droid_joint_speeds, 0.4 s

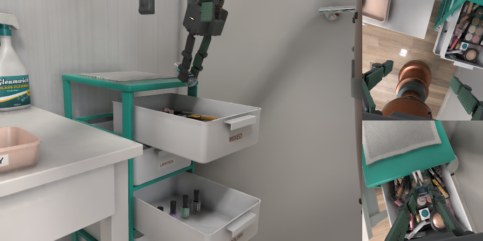R joints 117 65 -113 115 78 -58 81, 696 -224 884, 39 -9 -92, -7 -100 7, 30. L joints 107 46 -70 94 -74 97 -107, 510 18 1002, 0 0 -100, 0 -100 0, 138. Torso joints 268. Camera 128 429 956, 65 -72 -23, -74 -68 3

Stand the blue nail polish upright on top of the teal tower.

[-0.16, 0.10, -0.08, 0.22, -1.11, -0.10, 0.78, 1.00, 0.00, 0.00, 0.00, 0.00, 0.00, 0.00, 0.00, 0.00, -0.001]
